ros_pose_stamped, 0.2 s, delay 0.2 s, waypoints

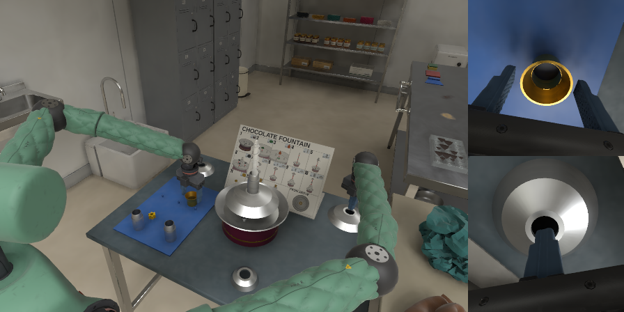R 1006 -504 66, 0 0 -100, -42 -91 0, 0. L 759 104 51, 0 0 -100, -12 -99 0, 72. Base. Camera -51 -490 885, 76 37 -54, 46 -89 3
right_pose: {position: {x: 1.0056, y: -0.5037, z: 0.0663}, orientation: {x: -0.977, y: 0.215, z: -0.001, w: 0.001}}
right_gripper: {position: 0.0000}
left_pose: {position: {x: 0.7593, y: 0.1037, z: 0.0510}, orientation: {x: 0.998, y: -0.061, z: -0.002, w: 0.000}}
left_gripper: {position: 0.0724}
base: {forward: 0.0000, left: 0.0000, turn_left: 0.000}

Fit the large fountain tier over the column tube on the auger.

right_pose: {position: {x: 1.0072, y: -0.5025, z: 0.0412}, orientation: {x: -0.978, y: 0.211, z: 0.000, w: 0.001}}
right_gripper: {position: 0.0006}
left_pose: {position: {x: 0.7709, y: 0.1093, z: 0.0723}, orientation: {x: 0.998, y: -0.061, z: 0.001, w: -0.003}}
